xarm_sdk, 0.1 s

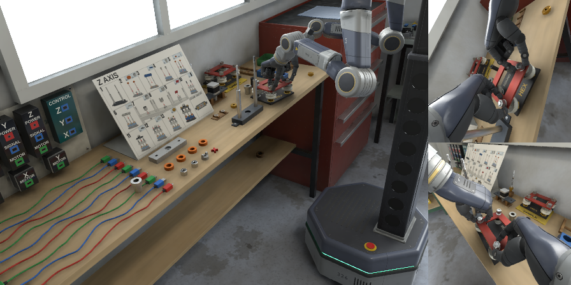R 389 58 79, -25 47 -85, 89 46 0, 10, tips 14 28 124, 16 62 125, 7 45 63, -10 43 56, -22 42 50. L 405 159 79, 14 19 -97, -80 60 0, 13, tips 15 -27 125, 15 -63 125, 7 -45 63, -10 -42 56, -22 -41 51. Base. Camera -336 1414 698, 56 -65 -51, -79 -61 -8
right.set_servo_cartesian([389.2, 58.1, 79.4, -179.8, -32.0, 117.4])
right.set_gripper_position(88)
right.move_thumb(13.9, 28.5, 124.1)
right.move_index(15.7, 61.6, 125.3)
right.move_middle(6.8, 45.2, 62.9)
right.move_ring(-9.9, 43.2, 55.6)
right.move_little(-21.8, 41.7, 50.5)
left.set_servo_cartesian([404.8, 158.9, 79.2, -180.0, 13.4, -126.7])
left.set_gripper_position(111)
left.move_thumb(15.0, -26.8, 124.8)
left.move_index(15.2, -63.4, 125.4)
left.move_middle(6.9, -45.2, 62.7)
left.move_ring(-10.4, -42.4, 55.8)
left.move_little(-22.0, -41.5, 50.8)
base.move(0.0, 0.0, 0.0)

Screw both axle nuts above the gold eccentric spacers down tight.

right.set_servo_cartesian([390.2, 58.9, 79.8, -179.7, -32.0, 136.9])
right.set_gripper_position(80)
right.move_thumb(13.7, 29.1, 123.9)
right.move_index(15.7, 61.2, 125.2)
right.move_ring(-10.0, 43.4, 55.5)
right.move_little(-21.4, 41.7, 50.4)
left.set_servo_cartesian([405.8, 159.4, 78.5, -180.1, 13.9, -109.8])
left.set_gripper_position(112)
left.move_thumb(14.9, -28.0, 123.9)
left.move_index(14.2, -66.4, 125.4)
left.move_ring(-10.7, -42.6, 55.6)
left.move_little(-21.5, -41.5, 50.7)
base.move(0.1, 0.0, 0.0)
